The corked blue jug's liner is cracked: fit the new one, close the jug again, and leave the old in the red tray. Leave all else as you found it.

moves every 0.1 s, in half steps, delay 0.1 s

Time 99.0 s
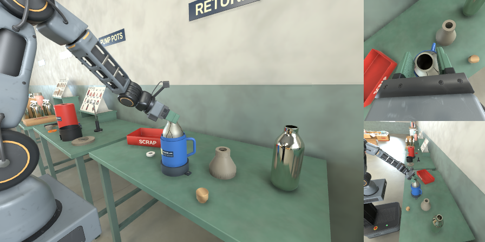C516 R491544416577556530537500407047e420461345

R500500500500500500495
hold
R500500500500500500495
hold
hold
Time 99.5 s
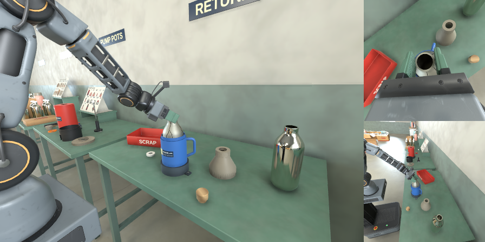C516 R491544416577556530537500407041e420461345

hold
R500492500
R500480500
R500458500
R500438500
R498418500
R498402500
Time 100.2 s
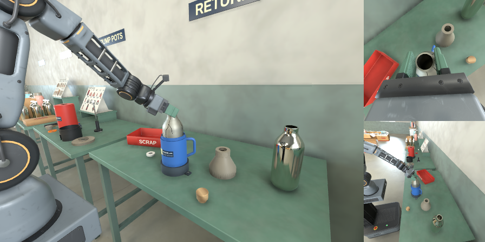C516 R491534416577556530537500407041e416459338

R500392500
R502388500
R500394502
R499404504500498500500
R499422522500496500500
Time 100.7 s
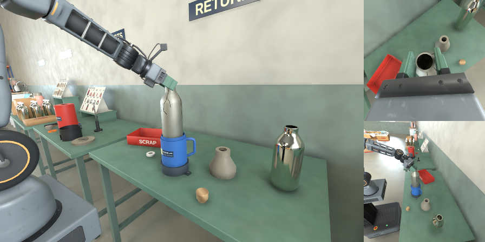C516 R491506416577556530537500407041e411457330

R497442551502492498500
R491466582500488498500
R483484599500486500500
R475500607500484500500
R471512608502482498500
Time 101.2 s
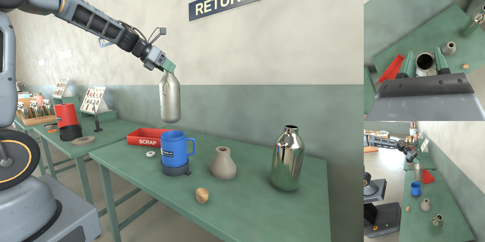C516 R488495435574556537545500411041e415460341

R467520606502480498500
R464526603500480500500
R460530602500478500500
R457536599500478500500
R453542594500478500500
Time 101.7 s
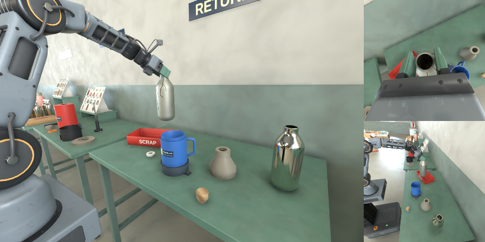C516 R479502463566556550560500420041e419467359

R450546592500478500500
R449550587500480500500
R448554583502480500500
R447560579502480500500
R448566573500480500500
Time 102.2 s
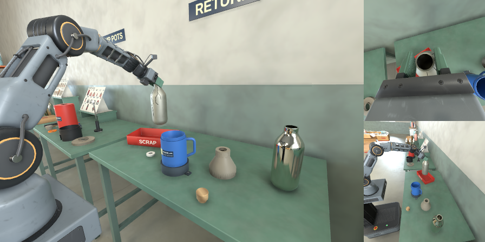C516 R466515486556556562574500433041e419478375

R449574565500482500500
R453582556500484500500
R463582539500486500500
R475576523500490500500
R488562510500494500500
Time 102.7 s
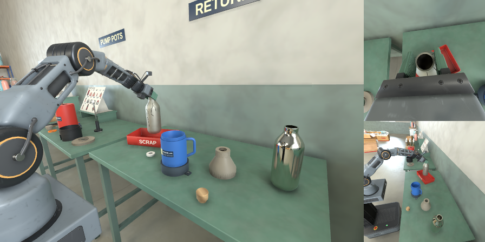C516 R454535501546555569583500444041e417489385

R495548503500496500500
R500534498
R500522498
R500514498
hold
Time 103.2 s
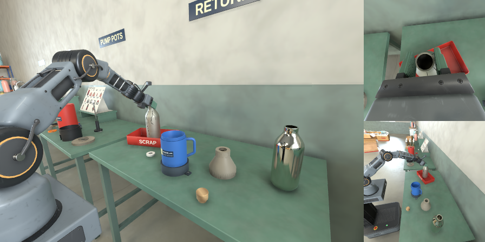C516 R453546502545556570584500446041e418492387

hold
hold
R500504500500500500510
hold
hold
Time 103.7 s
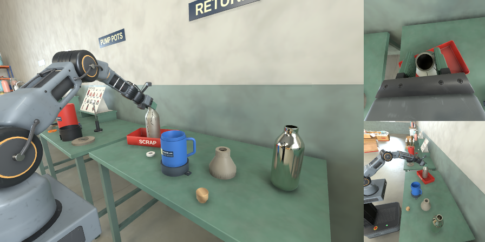C516 R453546502545555570584500446042e418492387

hold
R500496498500500500530
R497474493
R495452485
R501442474500504500500
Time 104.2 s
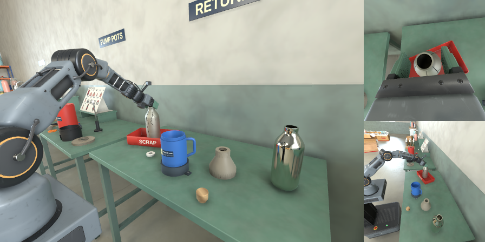C516 R453541500545555570584500446078e417489385

R518446461500506500500
R545458444498510500500
R566466430500512500500
R578476422500514500500
R580484421500516500500
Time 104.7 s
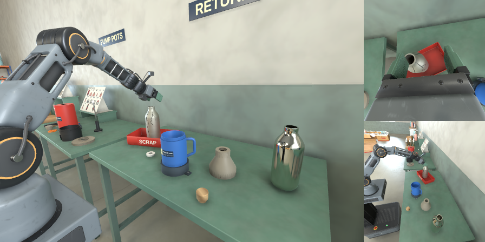C516 R465531485551555566579500439081e420477373

R582490421500518500500
R582492423500520500500
R584496424500520500500
R584496424500520500500
R584498424498520500500
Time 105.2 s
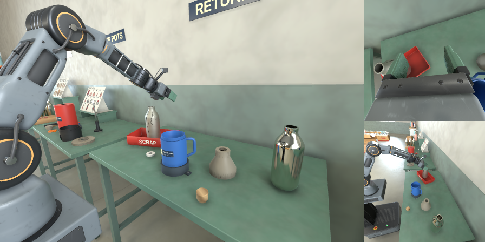C516 R487529464561555556567501426081e425470363

R584500424498522500500
R584500424500522500500
R584502422500522500500
R584502422500522500500
R584502424500522500500
